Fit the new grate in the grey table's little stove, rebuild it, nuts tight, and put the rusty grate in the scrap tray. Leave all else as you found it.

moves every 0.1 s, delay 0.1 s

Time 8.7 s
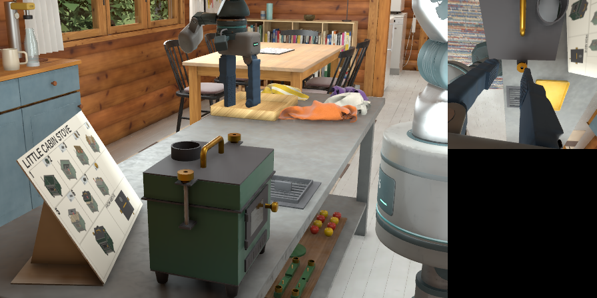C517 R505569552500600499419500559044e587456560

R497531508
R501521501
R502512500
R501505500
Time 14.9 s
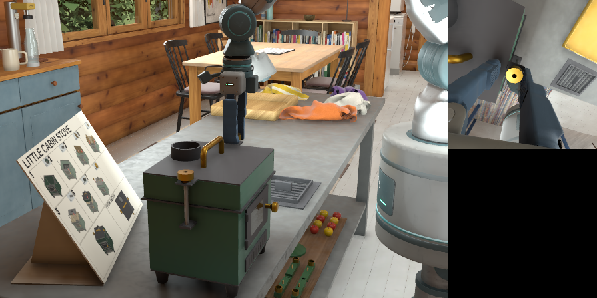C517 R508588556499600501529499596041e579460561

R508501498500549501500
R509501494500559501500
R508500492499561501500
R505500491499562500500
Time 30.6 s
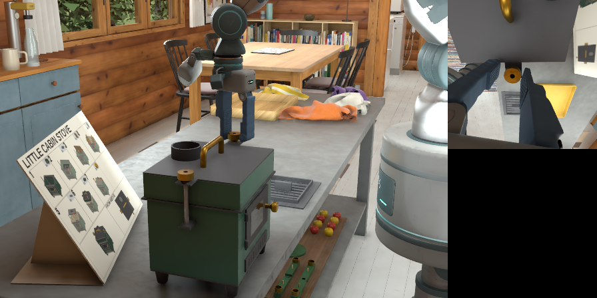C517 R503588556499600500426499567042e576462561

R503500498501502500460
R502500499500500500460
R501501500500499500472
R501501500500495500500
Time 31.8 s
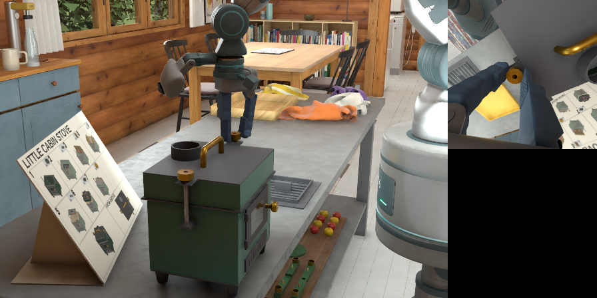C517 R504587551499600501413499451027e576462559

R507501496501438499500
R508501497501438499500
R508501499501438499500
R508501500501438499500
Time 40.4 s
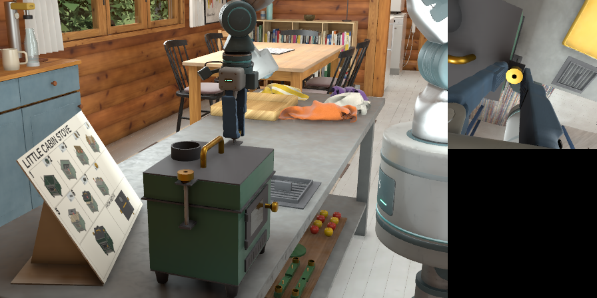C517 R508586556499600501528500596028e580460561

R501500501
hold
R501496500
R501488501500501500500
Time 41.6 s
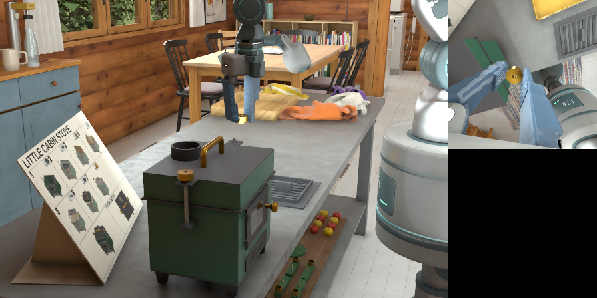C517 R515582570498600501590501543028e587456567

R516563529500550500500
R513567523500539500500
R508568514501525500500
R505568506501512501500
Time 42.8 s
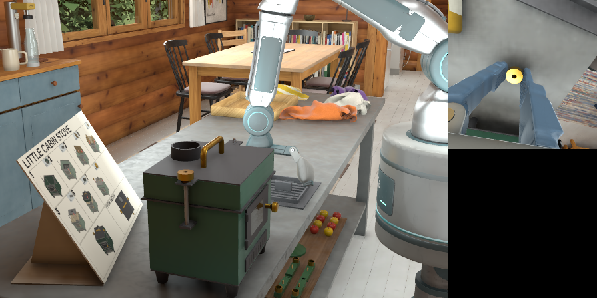C517 R522648583499600501594501465028e547493579

R500501500
hold
hold
R501501500500500500516
hold
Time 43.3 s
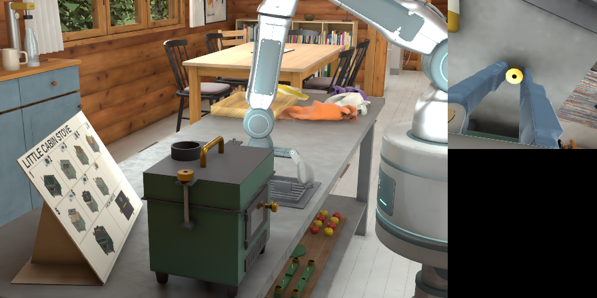C517 R522649584499600501594502465028e546493579

hold
hold
R502495499
R503486498
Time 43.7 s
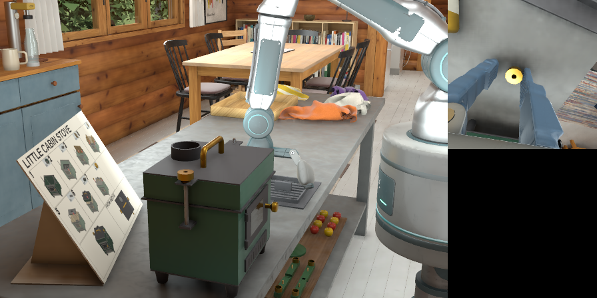C517 R522649584499600501594501465045e546493579

R504469498
R503451499
R502437500
R501432500
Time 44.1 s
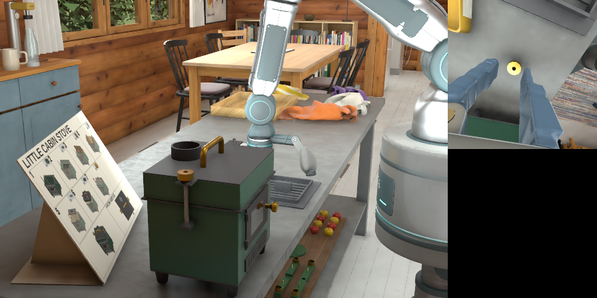C517 R523637583498600501594502465045e553483578

R499431495500504499500
R495431488500512499500
R489430475500526499500
R482430461500541500500
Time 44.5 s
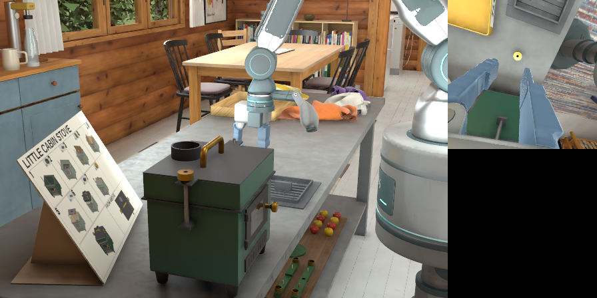C517 R522609581499600501591502459045e572465574

R477431449499553500500
R475435443499559500500
R474446442499561500500
R474463442499561500500
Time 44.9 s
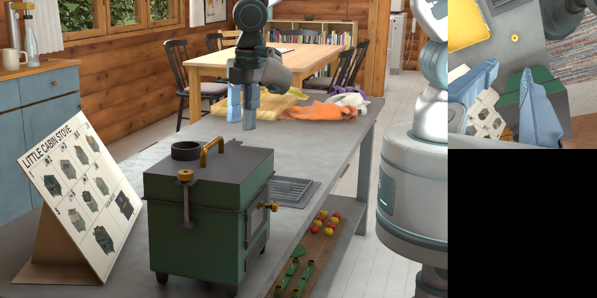C517 R513582563499600501546502411045e586456564

R474481442499562500500
R474493442499562501500
R474499442499561501500
R474501442499560501500
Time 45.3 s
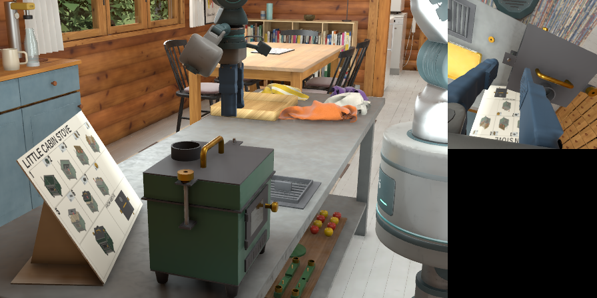C517 R502571540500600502462501407045e583458556

R474501443499561501500
R474501443499561502500
R475501443499561502500
R475501443499560501500
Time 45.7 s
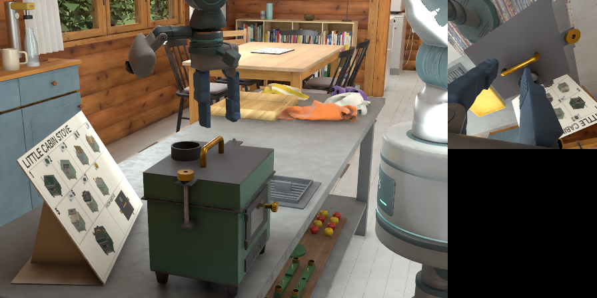C517 R491571517500600501405500468045e573466545

R476503448499556501500
R480507457499548501500
R487514470499534501500
R494523485499518501500
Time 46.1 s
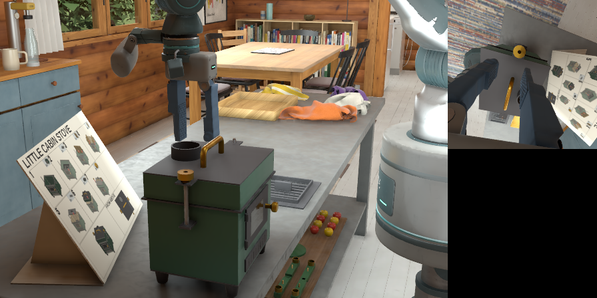C517 R481572496499600501410499543045e564478534

R499525495
R501518500500501501500
R501508501
R501504501
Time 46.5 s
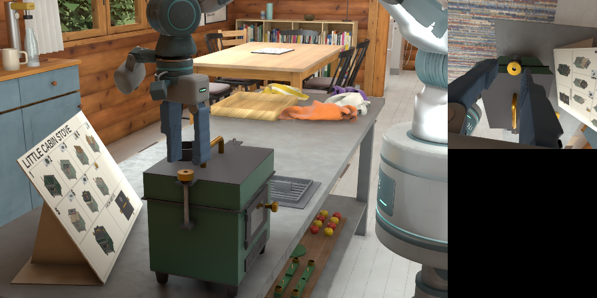C517 R479580492499600500418499558045e561483531

hold
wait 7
R501500502
hold
hold
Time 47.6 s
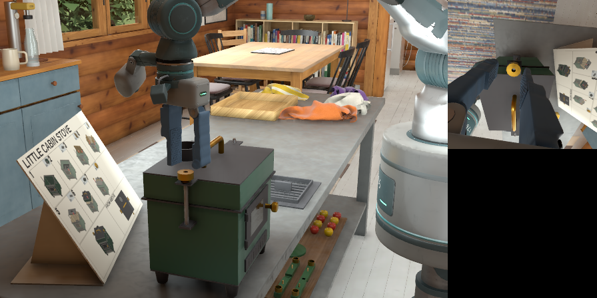C517 R479581492498600501418498557045e561483531

hold
R502511502499501499500
R503520502
R504521502
R504512500500500500460
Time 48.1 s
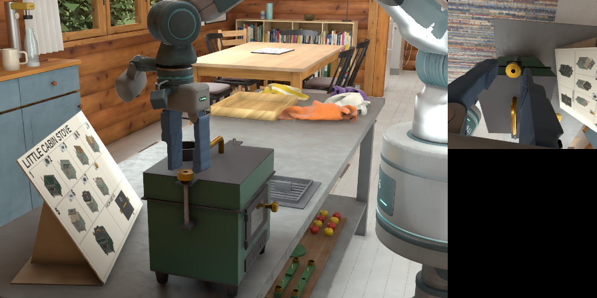C517 R480585492500600500419500558045e559485531

R504504499500500501460
R502501500500500501460
R500500501500500501472
R500500501500496500500
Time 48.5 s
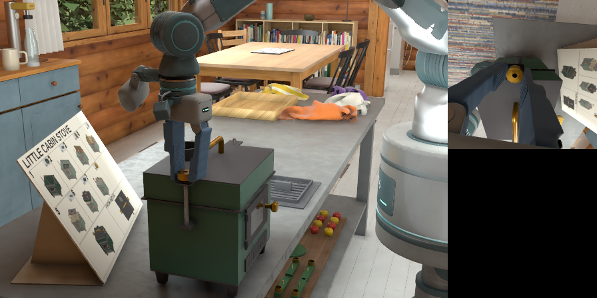C517 R481588492499600500419499558028e559485530

R499500499500477500500
R499500496500455500500
R500500494500442500500
R501500494499440500500
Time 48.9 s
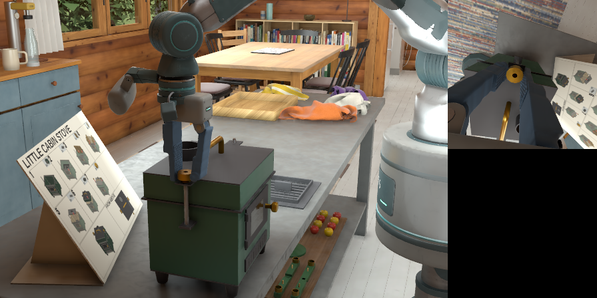C517 R480588491499600501405499531028e559486530

R503500494499440500500
R505500494499440500500
R506500495500440500500
R508500497500440500500
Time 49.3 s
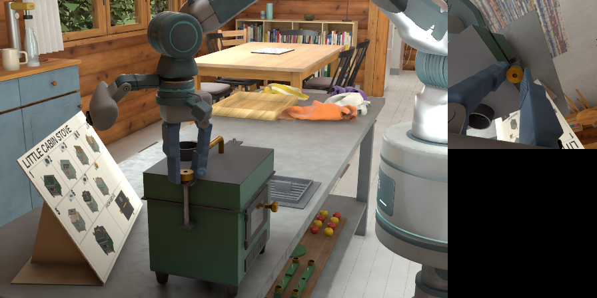C517 R480588488499600500414499449028e559486528

R509500498500440499500
R510500500500440499500
R510500502500440499500
R509500503500441499500
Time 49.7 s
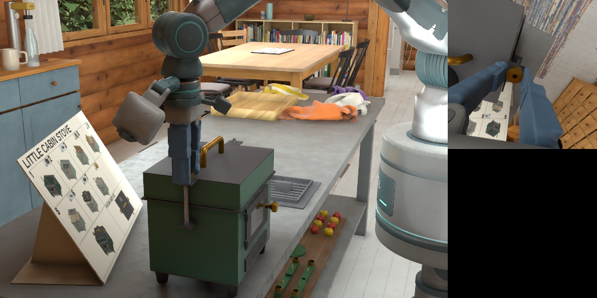C517 R482588486498600500481500402027e560485528

R509500505500441499500
R509500506501440499500
R508500508501440500500
R507500509501440500500
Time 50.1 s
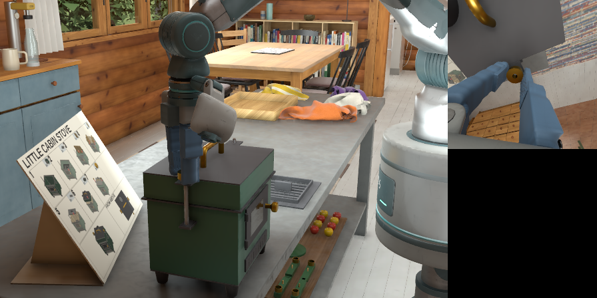C517 R485588486499600499560500420027e562483528

R505500510501441500500
R504500511501441500500
R502500511501441500500
R500500511501440500500
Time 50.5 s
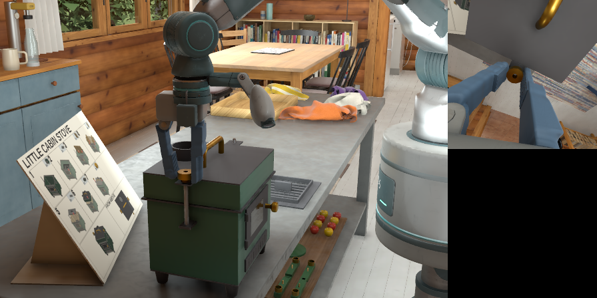C517 R487588489499600499600501492027e563481530

R499500510501440501500
R497500509501441501500
R496500508501441501500
R495500507501444501500
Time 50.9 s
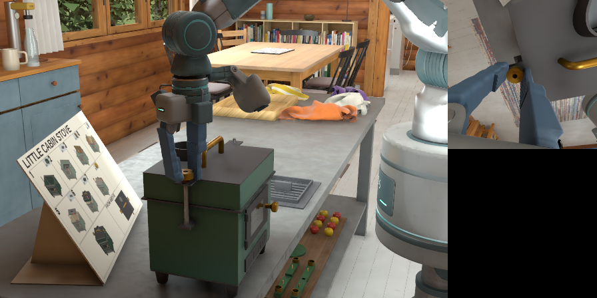C517 R486588491500600499572501569027e562481531

R497500505500463501500
hold
hold
hold
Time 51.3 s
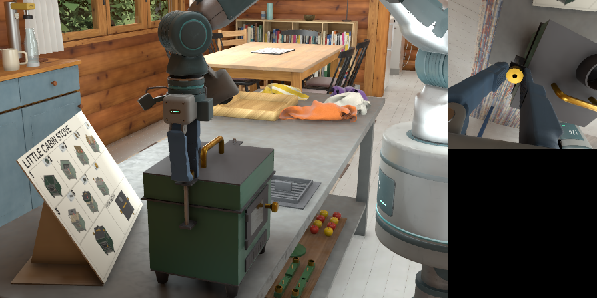C517 R484588492500600500526500596027e562482531

R501500503500500501514
hold
hold
hold
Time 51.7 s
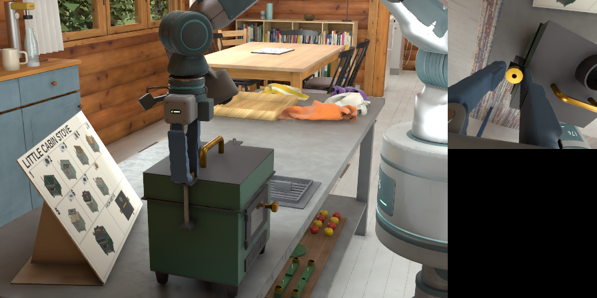C517 R484588493499600500526501597040e562482531

R501500501500501500500
hold
R502500502500503500500
R504500504500506500500
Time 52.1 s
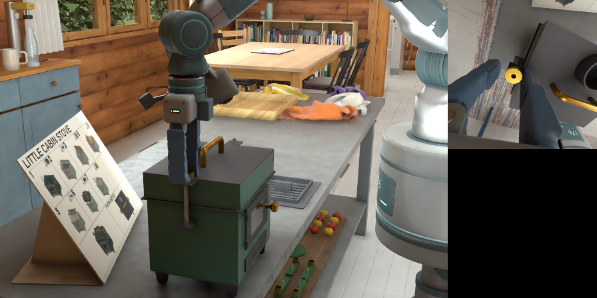C517 R484588493499600500527500596041e562482531

R506500503500519500500
R507500500500540500500
R508500496500555500500
R508500494500561500500
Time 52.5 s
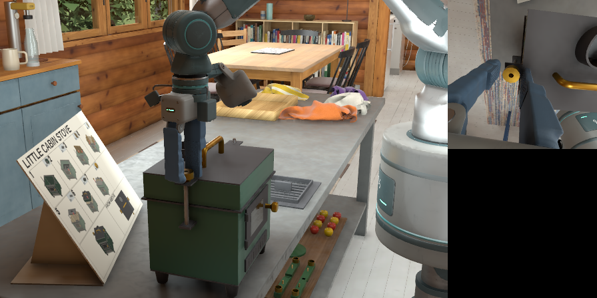C517 R486588493499600500561501579041e563481531

R507500492500561500500
R505500491500561500500
R502500491499561500500
R500500492499562500500
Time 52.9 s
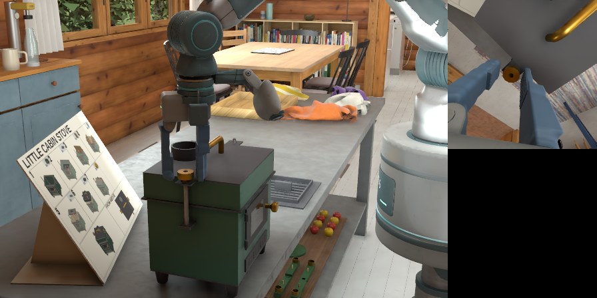C517 R488588489499600501600501506041e564480530

R498501492499562500500
R496501492499561500500
R495501493499561500500
R493500495500561500500
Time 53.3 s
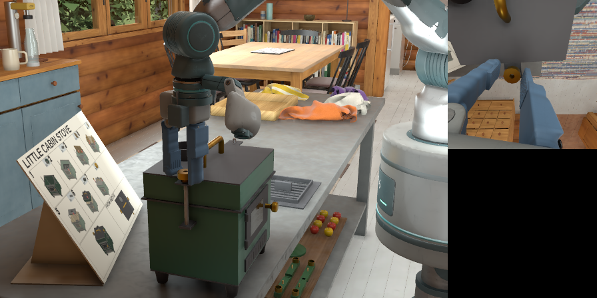C517 R487588486499600500569501428041e563482528

R492500497500561500500
R492500499500561500500
R492500502499561501500
R492500504500561501500
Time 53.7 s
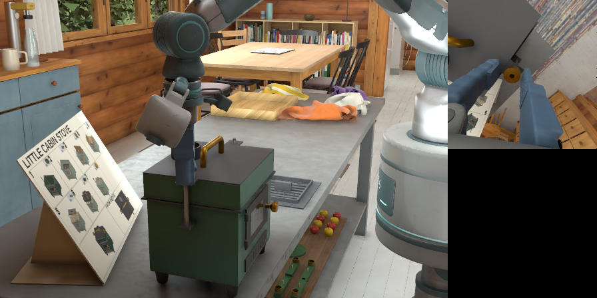C517 R483588485500600500490500400041e560486527

R492500506500561501500
R493500507500561500500
R495500509500561501500
R497500510500561501500
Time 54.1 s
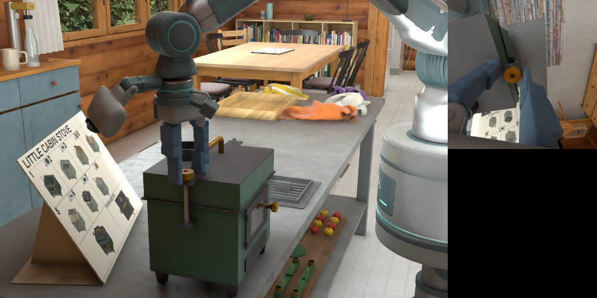C517 R480588487500600500418500442041e558488527

R499500510500561501500
R501500510500561500500
R503500510500561500500
R505500510500561500500
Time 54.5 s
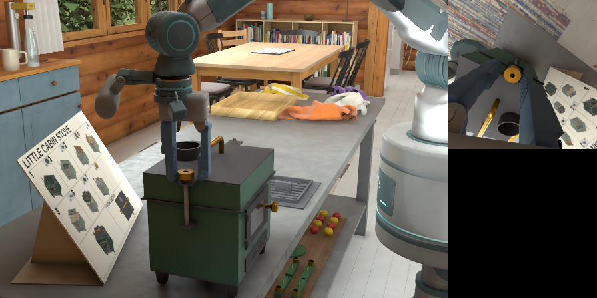C517 R479588490499600500403499524041e558487529

R506500508500549500500
R506500503500526500500
R504500499501507500460
hold
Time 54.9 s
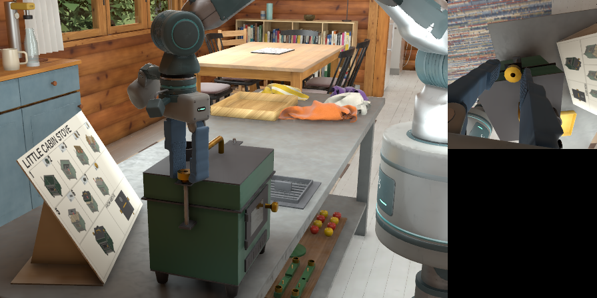C517 R481588492499600499431500572041e560484531

hold
hold
hold
hold
R501500500499487499500
